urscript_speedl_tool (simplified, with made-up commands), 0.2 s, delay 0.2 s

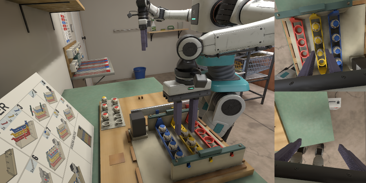R 39 150 1086, 0 100 0, 13 0 99, 128. L 130 327 433, 0 100 0, -98 0 -22, 35. Base. Camera 396, -3 39 92, 100 7 0

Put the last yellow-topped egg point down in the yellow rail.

right: speedl(in_tool([0.000, 0.000, 0.000, 0.00, 0.00, 0.00]), a=5)
right: rq_move(0)
left: speedl(in_tool([-0.124, 0.084, -0.148, 0.00, 0.00, 0.00]), a=5)
left: rq_move(178)
set_base([0.000, 0.000, 0.00])
